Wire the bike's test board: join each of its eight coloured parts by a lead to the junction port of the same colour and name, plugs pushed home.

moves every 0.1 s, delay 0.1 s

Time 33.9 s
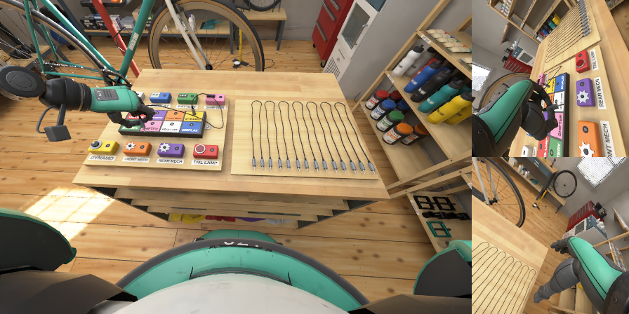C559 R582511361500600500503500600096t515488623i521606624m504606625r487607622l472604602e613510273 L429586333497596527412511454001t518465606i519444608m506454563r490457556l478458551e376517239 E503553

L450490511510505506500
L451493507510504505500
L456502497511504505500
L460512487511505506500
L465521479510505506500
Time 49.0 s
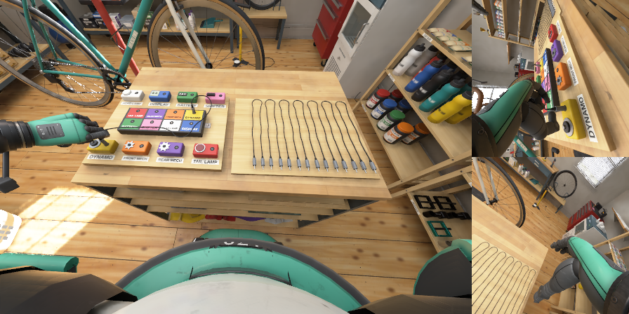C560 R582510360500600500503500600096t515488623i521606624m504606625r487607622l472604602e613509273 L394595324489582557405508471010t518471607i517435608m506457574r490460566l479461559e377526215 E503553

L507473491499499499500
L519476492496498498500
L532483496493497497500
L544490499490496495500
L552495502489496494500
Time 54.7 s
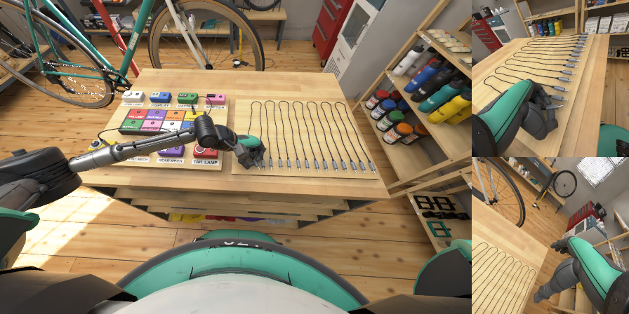C559 R582511361500600500503500600096t515488623i521606624m504606625r487607622l472604602e613509273 L517617315526593473427501432002t518466605i519442607m506457574r490460566l479461559e408570280 E503553

Lm500500497r500500497
Lm500500497r500500497l501499498
Lm500500497r500500497l500500498
hold
Lm500500497r500500497l500500498
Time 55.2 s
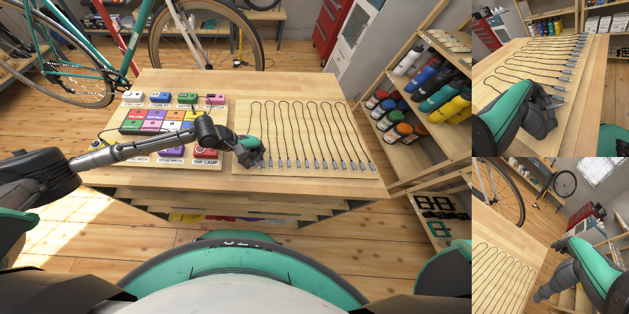C559 R582511361500600500503500600096t515488623i521606624m504606625r487607622l472604602e613509273 L517617315526593473427500432000t518465605i519443607m506457568r490460561l479460555e408570280 E503553

hold
hold
Lm500499497r500499498l500499498
hold
L500502500t500494498i501507498l500499499
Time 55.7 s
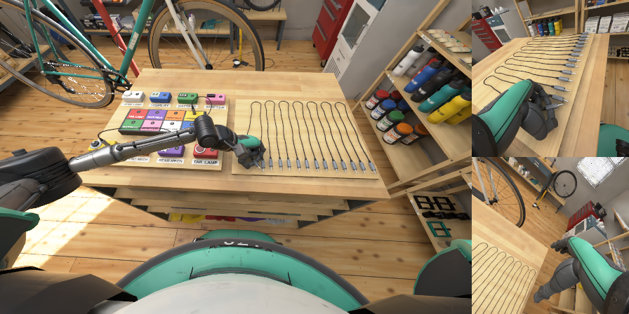C559 R582511361500600500503500600096t515488623i521606624m504606625r487607622l472604602e613509273 L517617315526593473427500432000t518465605i519443607m506456565r490460558l479460552e408570280 E503553

L500500500t501489495i502511495r499498500l500499500
L500497500t501487494i502512494r499498500
L500490500t501486493i503513493r499498499
L499481500t501491496i502509496l500500499
L498474501501501500500t500495497i501506497m500499499e496488506
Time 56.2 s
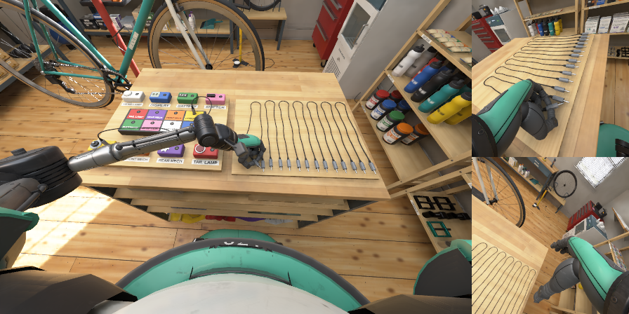C559 R582511361500600500503500600096t515488623i521606624m504606625r487607622l472604602e613509273 L517616315526593473427500431000t518464606i519444607m506456563r490458557l478459552e408569280 E503553

L495472503503502501500t500494497e494485506
L487474509506504502500
L479478514510507503500
L474481518512509503500
L471483519513510504500
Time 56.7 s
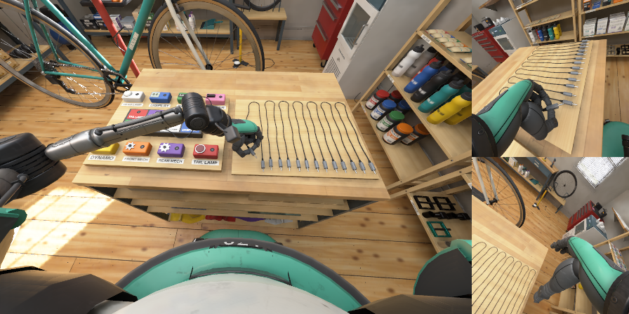C559 R582511361500600500503500600096t515488623i521606624m504606625r487607622l472604602e613509273 L511602319521596480423504436001t518465606i519444608m506455562r490457556l478459551e403562281 E503553

L470484520514510504500
L470484520515510504500
L470484520515510504500
L470484520514510504500
L470484520514510504500
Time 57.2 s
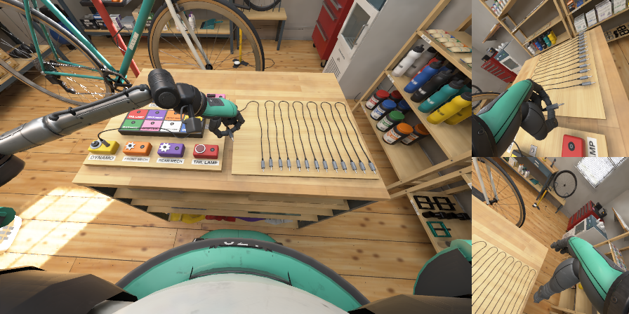C559 R582511361500600500503500600096t515488623i521606624m504606625r487607622l472604602e613509273 L495593330512599504412512454001t518465606i519444608m506455562r490457556l478459551e394553277 E503553

L469485520514510504500
L469485520514510504500
L469485520514510504500
L470485520515510504500
L470487519515510504500
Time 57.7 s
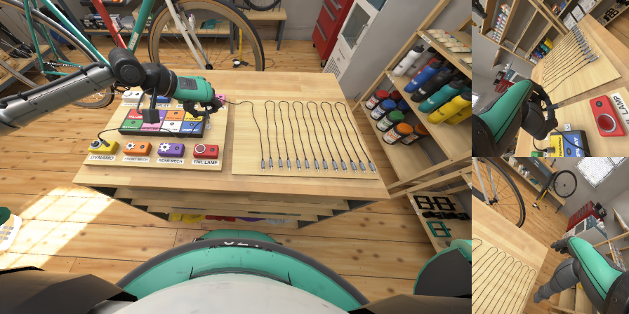C559 R582511361500600500503500600096t515488623i521606624m504606625r487607622l472604602e613509273 L478585341508596528404515475001t518465606i519444608m506455562r490457556l478459551e387547270 E503553

L472496517514510504500
L474507516514510504500
L478521512513510504500
L482528509512508504500
L489528505508505503500
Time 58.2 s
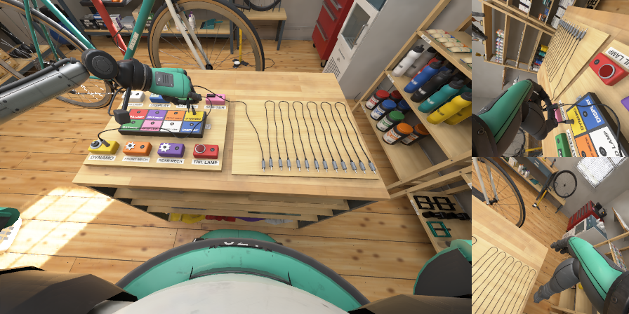C559 R582511361500600500503500600096t515488623i521606624m504606625r487607622l472604602e613509273 L463585351508586550401511497001t518465606i519444608m506455562r490457556l478459551e383546263 E503553

L495523502505503501500e500503498
L498515501
L499508500
hold
hold
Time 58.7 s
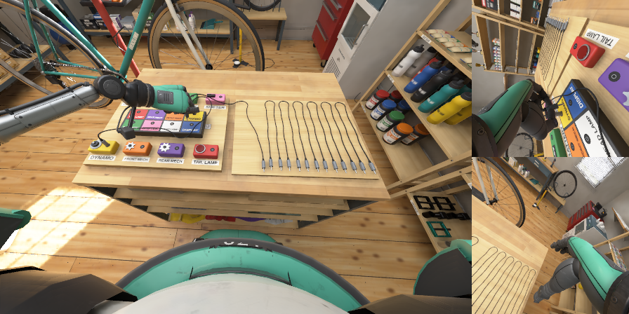C559 R583511361500600500503500600096t515488623i521606624m504606625r487607622l472604602e613509273 L460596353509581557400508503001t518465606i519444608m506455562r490457556l478459551e383548261 E503553

L500500500
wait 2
L501500500
L501504500502500500500
L502508500505500500500t500494497i501505498
L503509501505500500500
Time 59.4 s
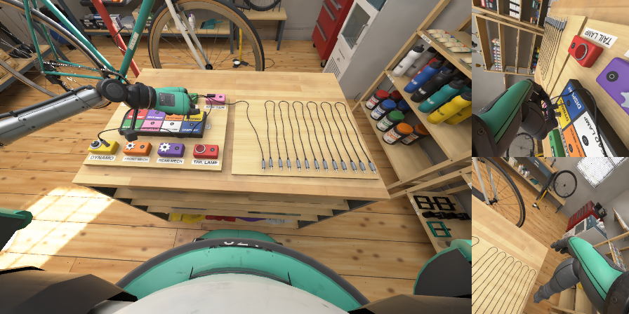C559 R582511361500600500503500600096t515488623i521606624m504606625r487607622l472604602e613509273 L460598353509580559400508503001t518465606i519444608m506455562r490457556l478459551e383548262 E503553

L503508502503500500500
L503508504502500500500t500495497
L504506504
L502504501
L500502498
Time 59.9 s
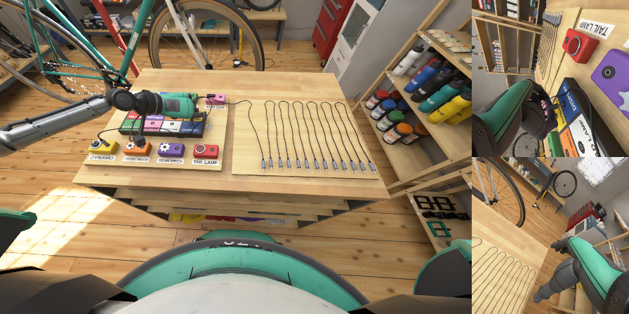C559 R582511361500600500503500600096t515488623i521606624m504606625r487607622l472604602e613509273 L462601355509577563400508504001t518465606i519443608m506455562r490457556l478459551e384550262 E503553

L499499496499500500500
L498498494497500500500i501505497
L498498493497500500500t501495498
L499498493497500500500
L499499493497500500500
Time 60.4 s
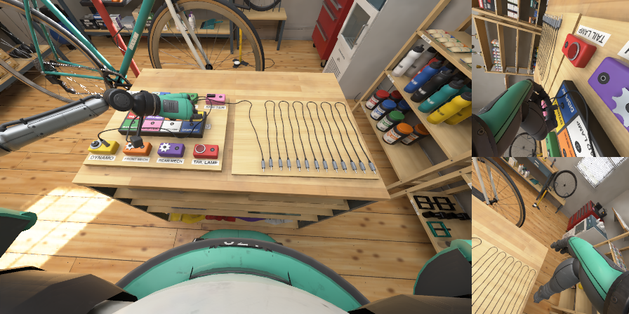C559 R582511361500600500503500600096t515488623i521606624m504606625r487607622l472604602e613509273 L461601352508580560400508503001t517465606i519444608m506455562r490457556l478459551e383550261 E503553

L499500494
L499501495498500500500
L499502496
L500502498
L500502499t501494497
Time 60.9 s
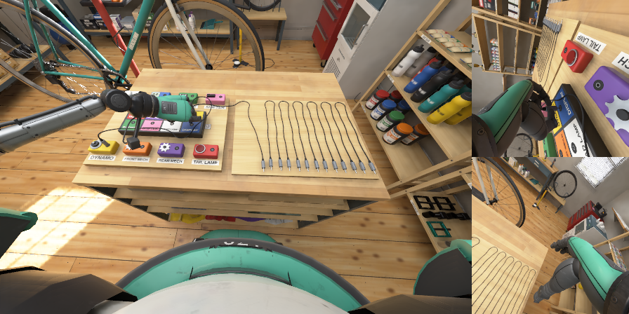C559 R582511361500600500503500600096t515488623i521606624m504606625r487607622l472604602e613509273 L461601350508581557400508503002t518465606i519443608m506455562r490457556l478459551e382549260 E503553

Lt501493497i501507497
Lt501491496i501508496
L500501500i502509495
Lt501489495i502510495
Lt502486492i503513492m500501501
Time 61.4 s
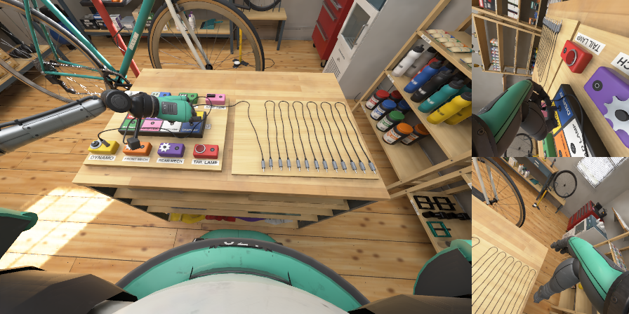C559 R582511361500600500503500600096t515488623i521606624m504606625r487607622l472604602e613509273 L461602350509581557400508503001t517465606i519443608m506455562r490457556l478459551e382549260 E503553

Lt503478486i504520485r500500501l501500501
L499501500t504474482i506523481
Li506524481r500499500
L498501500r500500499
Ll500500499
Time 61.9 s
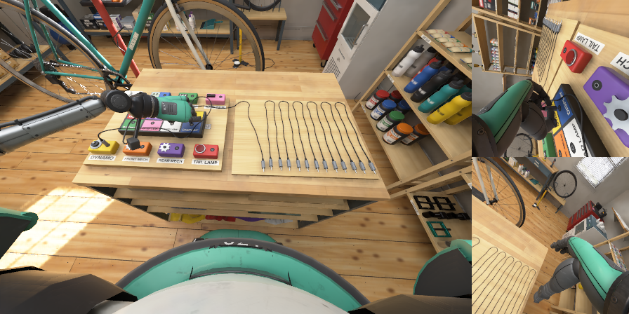C559 R582511361500600500503500600096t515488623i521606624m504606625r487607622l472604602e613509273 L460602350509582557400508503000t517464606i518443609m506455563r490457557l478459551e382549260 E503553

L498501499t505474481r500500499
L497502499
L497503500
L497504500
L497505499
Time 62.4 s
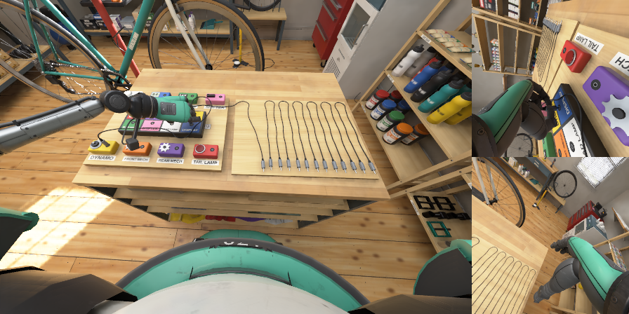C559 R582511361500600500503500600096t515488623i521606624m504606625r487607622l472604602e613509273 L460602349509581558400509503000t517464607i518443609m506455563r490457556l478459551e382548260 E503553

L497507500
L497507500
L496507499499500501500
hold
hold
L497506499
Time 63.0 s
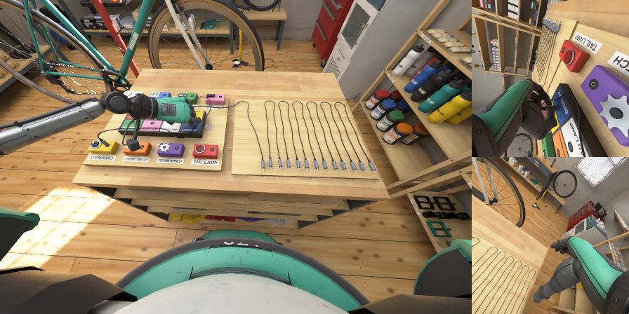C559 R582511361500600500503500600096t515488623i521606624m504606625r487607622l472604602e613509273 L460603349509581558400508503000t517464607i518442609m506455563r490457556l478459551e382549259 E503553

L497507499
L496508499
L496510499
L496511498
L496511498i507526479m500499500
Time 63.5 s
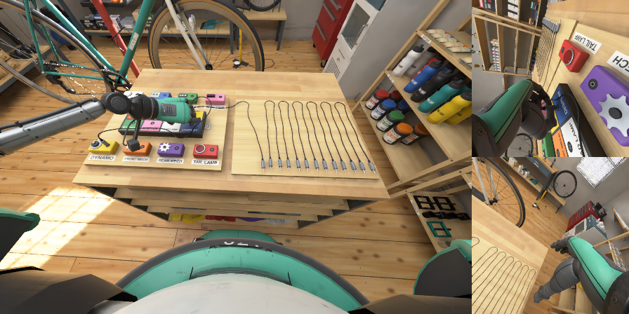C559 R582511361500600500503500600096t515488623i521606624m504606625r487607622l472604602e613509273 L460603350509581558400508503000t517463606i518442609m506455563r490457556l478459551e382549260 E503553

L496512498
L496513498
hold
hold
hold
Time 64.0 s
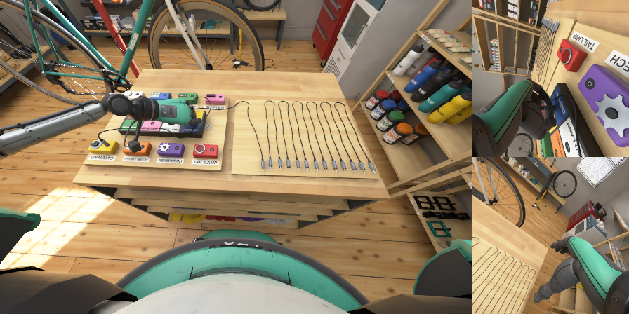C559 R582511361500600500503500600096t515488623i521606624m504606625r487607622l472604602e613509273 L459604350509581558400508503000t516463606i518441610m506454562r490457556l478459551e382549260 E503553

L497508498
hold
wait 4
L499505499t505477483i506526479m500501501l500500501
L501503500t503486492i504517487m500502503r500501502l501501502
L501502500t502499498i501502495m500502508r500502506l501502504
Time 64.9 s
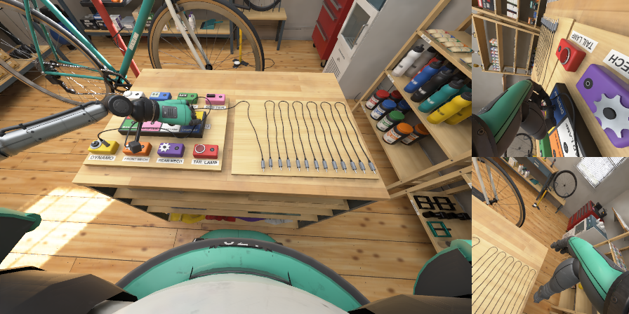C559 R582511361500600500503500600096t515488623i521606624m504606625r487607622l472604602e613509273 L460605350508581558400508503000t516463606i518441610m506454562r490457556l478459551e382550260 E503553

L501500499t501508501i499494498r500502509l501502505
L501494498t501509501i499493498m500500507r500502508l500501504
L500486498t501508501m500500504r500501507
L500483499t501503500i500498500m500500506l500500502
L500485499m500500504r500500501
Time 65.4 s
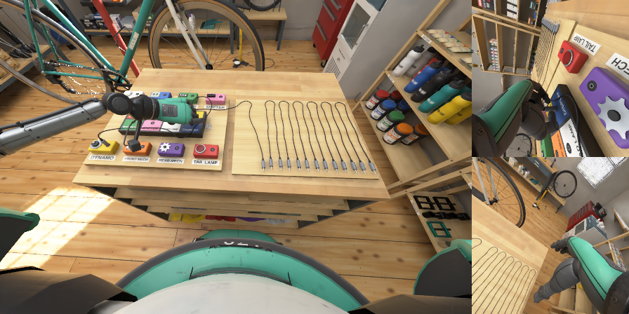C559 R582511361500600500503500600096t515488623i521606624m504606625r487607622l472604602e613509273 L460602349508582557400508503010t517471607i517435608m507456571r490460566l478461556e382549259 E503553

L499491499t500499500m500500502r500500499l501500502
hold
Ll500500502
Ll500500501
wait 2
L501495502i500501500
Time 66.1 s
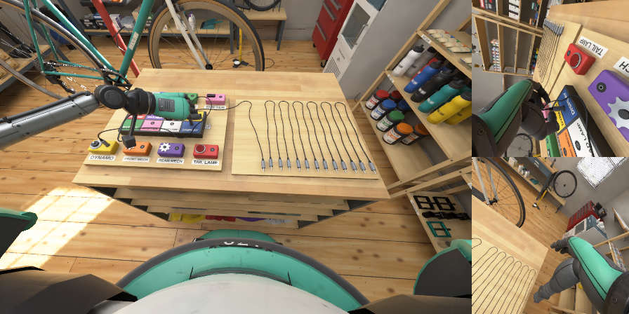C559 R582511361500600500503500600096t515488623i521606624m504606625r487607622l472604602e613509273 L460598348508582557400508503010t518470606i518435608m507457575r490460567l479461559e382547259 E503553

L502490504
L504487505
L506487505
L509492503
L512499502
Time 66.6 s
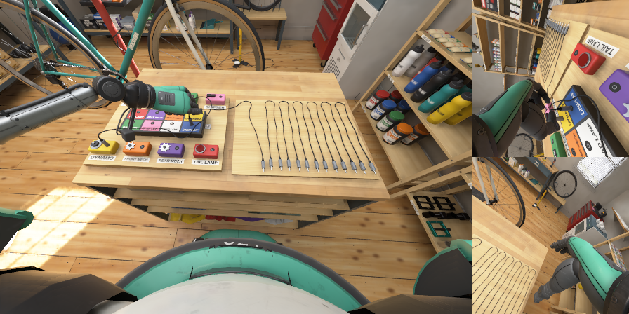C559 R582511361500600500503500600096t515488623i521606624m504606625r487607622l472604602e613509273 L462593350508582557400508503009t518470606i518436608m507457575r490460567l479461559e382547261 E503553

L509504500e503501506
L504507500
L501509499
L500510499
L499510499
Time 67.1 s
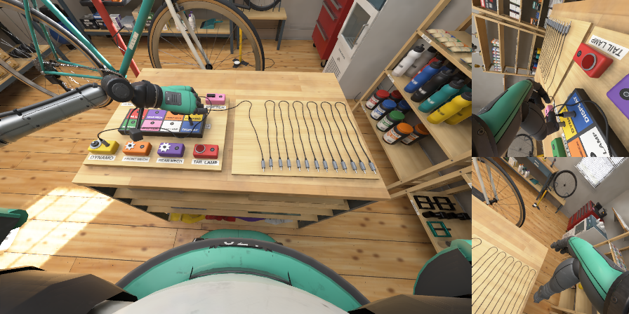C559 R583511361500600500503500600096t515488623i521606624m504606625r487607622l472604602e613509273 L465595351508582557400508503009t517470606i518436608m507457575r490460567l479461559e384548263 E503553

L499512498
L498513498
L497513498t504502502
L497513499t506503503
L498513500t507504504
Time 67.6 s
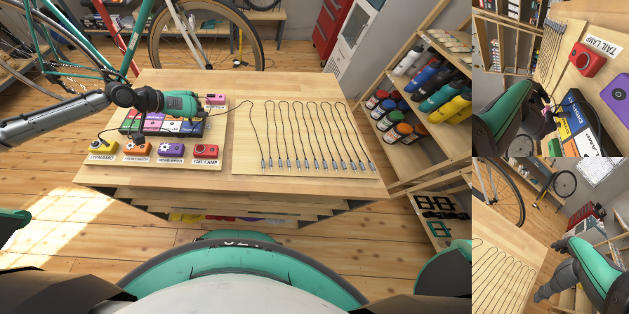C559 R582511361500600500503500600096t515488623i521606624m504606625r487607622l472604602e613509273 L465598351508581558400508503007t514468604i518436608m507457575r490460567l479461559e384549263 E503553

L499512500
L498513499t509505505
L498514498t510506506
L498515498
Lt512507507
L499515498t513508507
Lt514509508
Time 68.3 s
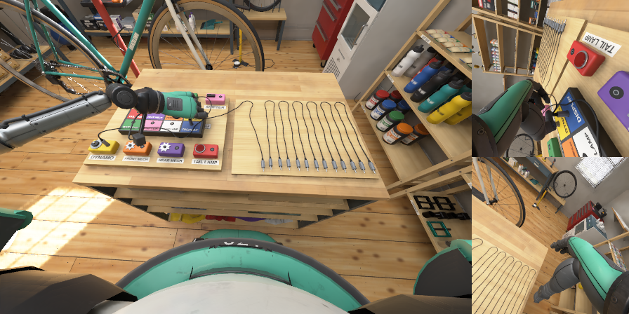C559 R582511361500600500503500600096t515488623i521606624m504606625r487607622l472604602e613509273 L465599351508581558400507503006t514467603i518436608m507457575r490460567l479461559e384549263 E503553

Lt514509508
Lt515509508
Lt516510508
Lt516511508
L498515498
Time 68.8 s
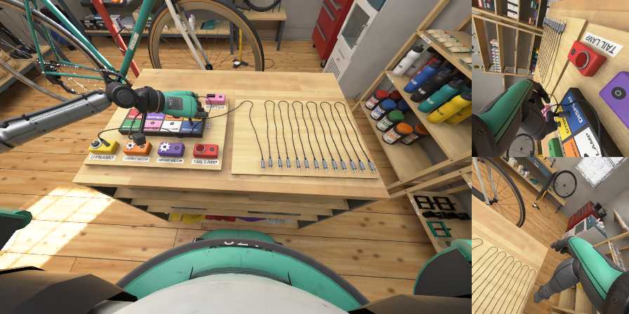C559 R582511361500600500503500600096t515488623i521606624m504606625r487607622l472604602e613509274 L465598352508581559400507503007t515468605i518436608m507457575r490460567l479461559e384549264 E503553

L498513497t515511507
L497509497
L496504497
L496496496
L496488493
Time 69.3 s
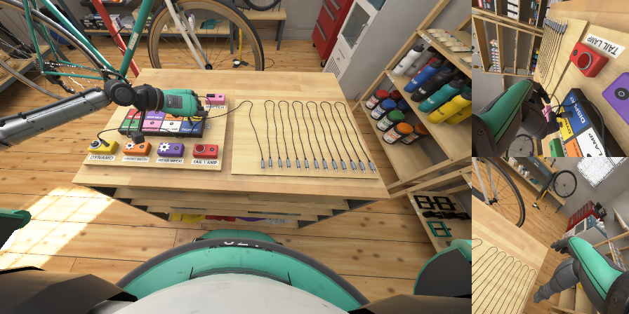C559 R582511361500600500503500600096t515488623i521606624m504606625r487607622l472604602e613509273 L465597351508581558400507504010t518471609i518436608m507457575r490460567l479461559e383549263 E503553

L498480488498499499500t510507501
L503474486498498498500t500500498
L513478485494496498500t492494496
L522486485490493497500t491493496
L530492486486491497500t492494497
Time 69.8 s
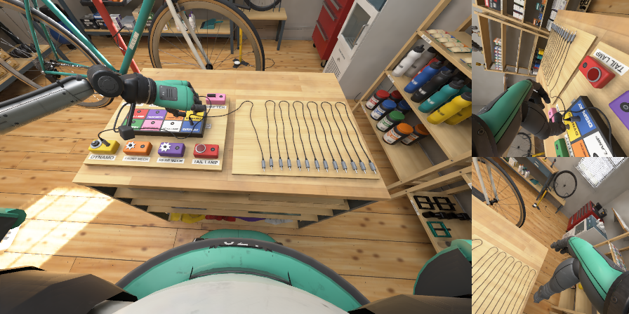C559 R582510361500600500503500600096t515488623i521606624m504606625r487607622l472604602e614509273 L467587345508584553400509500016t526477610i518436608m507457574r490460567l479461559e382545261 E503553

L533496485485490496500e513505521
L534497485485490496500e513505521
L533497484484489496500
L533497484484489496500
L533498485484490496500
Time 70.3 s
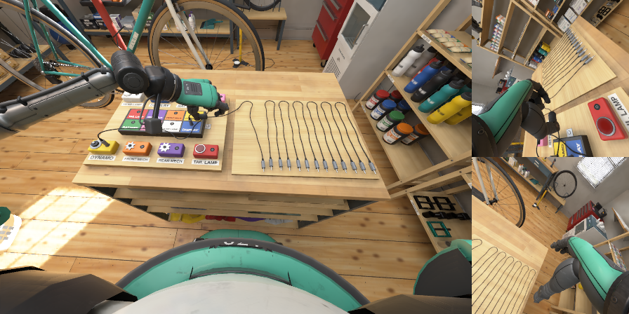C559 R582511361500600500503500600096t515488623i521606624m504606625r487607622l472604602e613509273 L484585336507595530403514478010t518471607i518436608m507457574r490460567l479461559e388548272 E503553

L534498485484490496500
L533499485485489496500
L530505486485489496500
L527512487485489496500
L524520489484490496500
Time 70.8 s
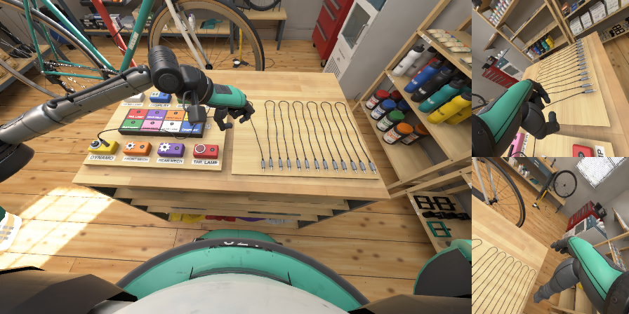C559 R582511361500600500503500600096t515488623i521606624m504606625r487607622l472604602e613509273 L501584328510599506410512458010t518471607i518436608m507457574r490460567l479461559e399553282 E503553

L521526490484490495500e514514505
L519529491485489495500
L518530491486490496500
L515529493489492497500
L510527495493495498500
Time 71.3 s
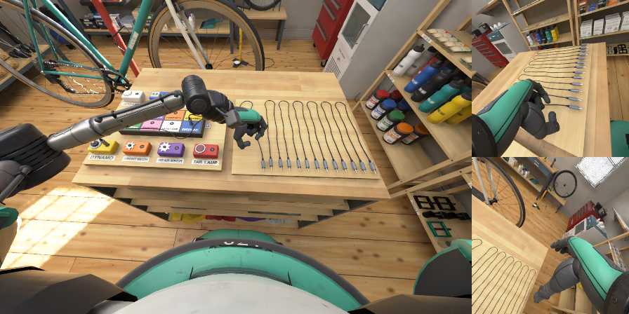C559 R582510361500600500503500600096t515488623i521606624m504606625r487607622l472604602e613509273 L515598321522595477422503438010t518471607i518436608m507457574r490460567l479461559e407562285 E503553

L505520497496497499500
L501512499
L499506500
hold
hold
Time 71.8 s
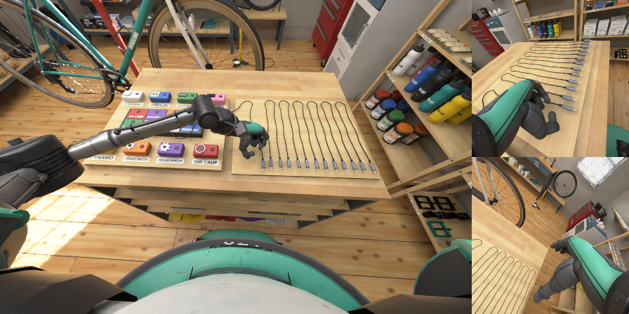C559 R582510361500600500503500600096t515488623i521606624m504606625r487607622l472604602e613509273 L518608320525593471425499433010t518471607i518436608m507457574r490460567l479461559e409566284 E503553

hold
hold
L504502496
L508505491
L511508487501499499500
L513510486501498499500
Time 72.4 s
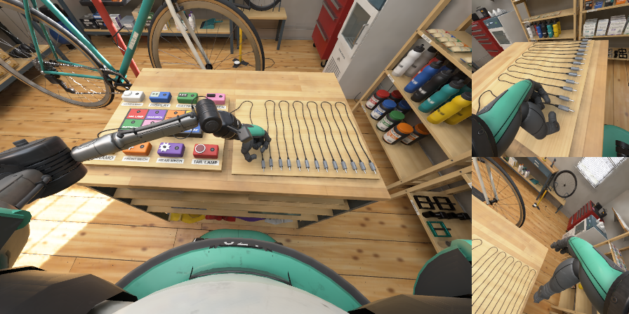C559 R582510361500600500503500600096t515488623i521606624m504606625r487607622l472604602e613509273 L520610317525593472426500433010t518471607i518436608m507457574r490460567l479461559e410567283 E503553

L511511488
L507511492
L502509496
L499507498
L497506499
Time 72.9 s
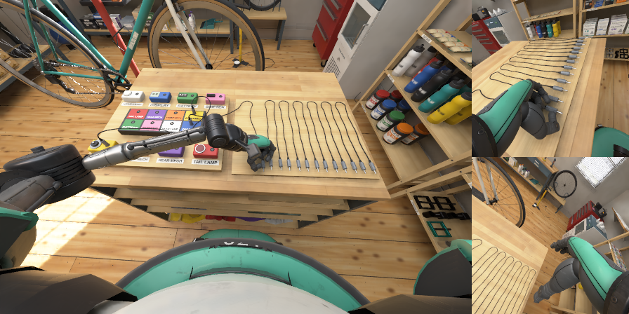C559 R582510361500600500503500600096t515488623i521606624m504606625r487607622l472604602e613509273 L524615313526593473427500432010t518471607i518436608m507457574r490460567l479461559e413571282 E503553

L497505500
L498504500
L499503500
L500503500t499500500
hold
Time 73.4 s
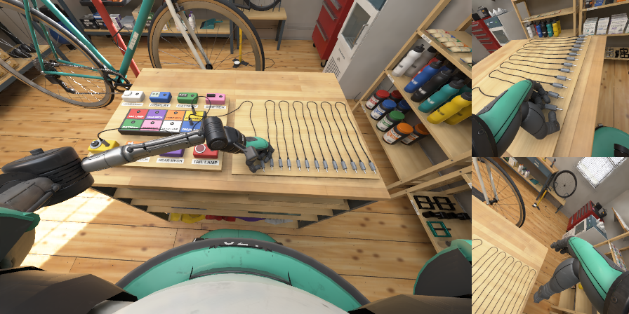C559 R582510361500600500503500600096t515488623i521606624m504606625r487607622l472604602e613509273 L523617313526593473427501432009t518470606i518436608m507457574r490460567l479461559e412572281 E503553

Li500502499r500500499
Lt500496499i501505498m500500497r500500497l500500498
Ll501500497
Lt500496499i501505499m500500497r500500497
Lt499497500m500500497r500500497l501499497
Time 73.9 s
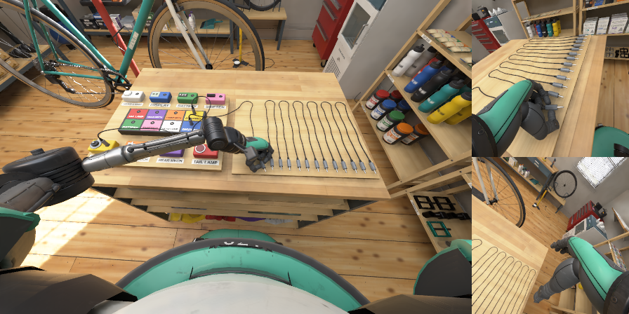C559 R582510361500600500503500600096t515488623i521606624m504606625r487607622l472604602e613509273 L523617313526593473427500432004t519467605i519440606m507457572r490460564l479461557e412572281 E503553

Lt499497500i500503500m500500497r500500497
Lt499497500i500503500m500500497r500500497l500500498
Lt499497499i500504499m500500497r500500497l500500498
Lt500496499m500500497l500500498
Li501504499m500500497r500499497l500499498
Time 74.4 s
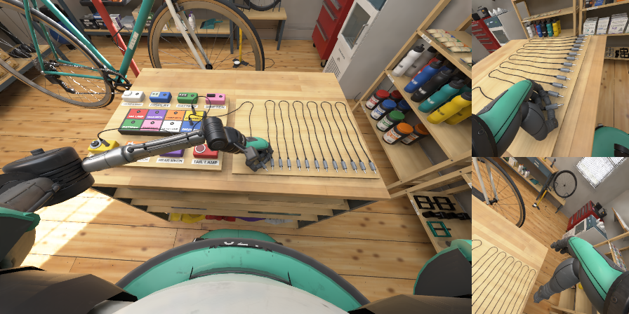C559 R582510361500600500503500600096t515488623i521606624m504606625r487607622l472604602e613509273 L523617313526593473427501432001t518465605i519442606m507457567r490460560l479460554e412572281 E503553

Lt500496499m500500497l500499498
Lm500499498
Li501505499m500499498r500499499l500499499
hold
hold
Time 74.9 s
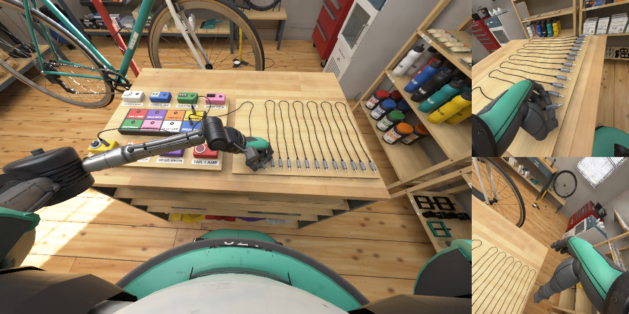C559 R582510361500600500503500600096t515488623i521606624m504606625r487607622l472604602e613509273 L523617313526593473427501432001t519465605i519443607m507456563r490459557l478459551e412572281 E503553

L500500499t500494497i501506497r499498500
L500497499t500489495i501509495m500500501
L500489500t501487493i502512493
L500480501t501490496i501509496m500499500r500499499e498490506
L498474503501501500500t500494498i501505498m500499499
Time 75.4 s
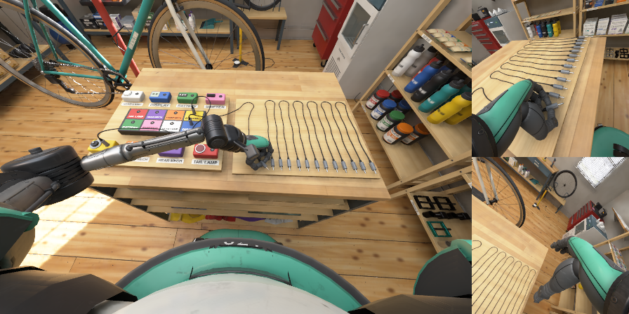C559 R582510361500600500503500600096t515488623i521606624m504606625r487607622l472604602e613509273 L523614313526593473427500432000t518465606i519444607m507456564r490457557l478458551e412572281 E503553

L494472508502502501500
L485474518505503502500t500494497
L477479529508505502500
L472482536509506503500
L470484538510506503500
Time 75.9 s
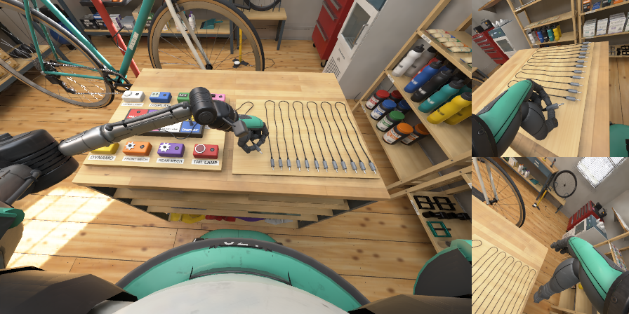C559 R582511361500600500503500600096t515488623i521606624m504606625r487607622l472604602e613509273 L515601323522596480423504437001t518465606i519443607m507455563r490457556l478458551e408564284 E503553

L469484540510506503500
L469485540510506504500
L469485540511506504500
L469485539511507503500t500493497i501506497
L469484539511507503500t500493496
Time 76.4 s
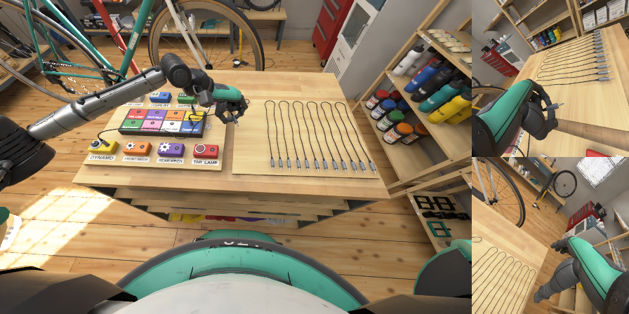C559 R582511361500600500503500600096t515488623i521606624m504606625r487607622l472604602e613509273 L497593345514599497415510448001t518465606i519443607m507455563r490457556l478458551e403556285 E503553

L468485539511506504500
L468485540511506504500t500491496i501507496
L469485539510506504500t500493497i501506497
L469485539511506504500e502490506
L467485537511507504500t501492496i502507496
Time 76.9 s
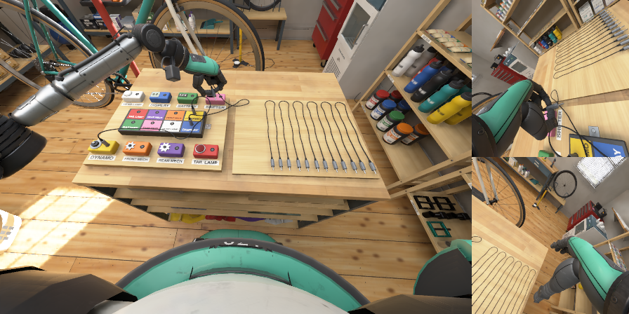C559 R582511361500600500503500600096t515488623i521606624m504606625r487607622l472604602e613509273 L480584366508599515409513461001t518465606i519443607m507455563r490457556l478458551e402552286 E503553

L463489529511507503500t501490495i502509495
L458493520511506503500t501489494i502510494
L451497511511506504500t501490495i501509495
L447499505510506504500t500494497i500506497
L447501503510506504500
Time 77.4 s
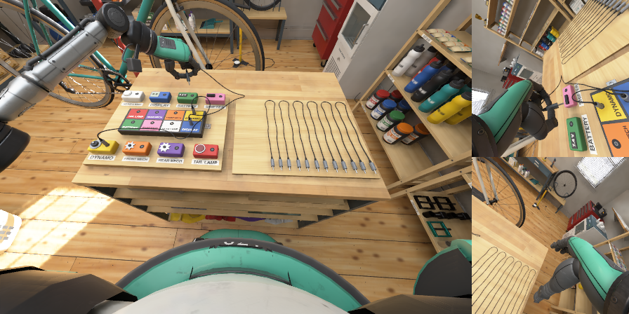C559 R582510361500600500503500600096t515488623i521606624m504606625r487607622l472604602e613509273 L456580378504594534404513475001t518465606i519443607m507455563r490457556l478458551e399549284 E503553

L448503505510507504500
L453508511510507503500e493500491
L460515518511506503500e500502500
L468523525510506504500
L475528527509506504500t500493496
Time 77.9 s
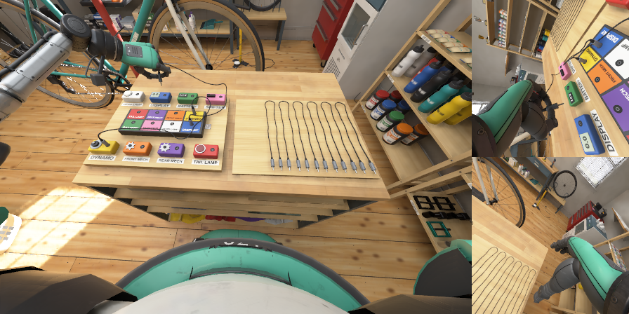C559 R582511361500600500503500600096t515488623i521606624m504606625r487607622l472604602e613509273 L431585385504586551401511489001t518465606i519443607m507455563r490457556l478458551e394550278 E503553

L484526521507504503500
L491523511504502502500t501492495i502507496
L496516504t501490495i502509495
L499509501t500494497i501506497
hold
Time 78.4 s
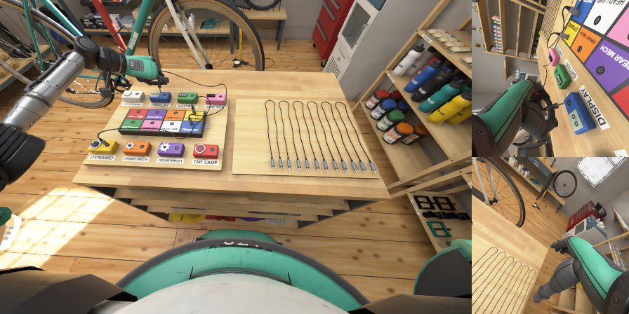C559 R582511361500600500503500600096t515488623i521606624m504606625r487607622l472604602e613509273 L425596393504582558400508495001t519465606i519443607m507455563r490457556l478458551e401554284 E503553

hold
hold
hold
hold
L502504500504500500500
L503508500507500500500i501505498
